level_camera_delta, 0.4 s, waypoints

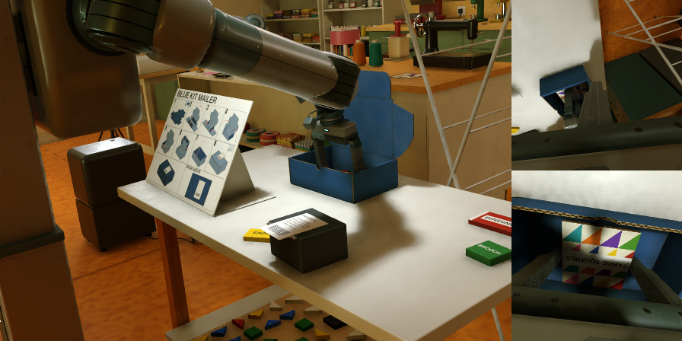R 188 497 1484, 12 99 9, -58 0 82, 128. L 110 308 1715, 50 81 -30, 78 -27 56, 0. Base. Camera 516, -3 29 96, 100 10 0

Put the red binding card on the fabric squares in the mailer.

R507410492500500500500 L500500500500500500502 B500500500
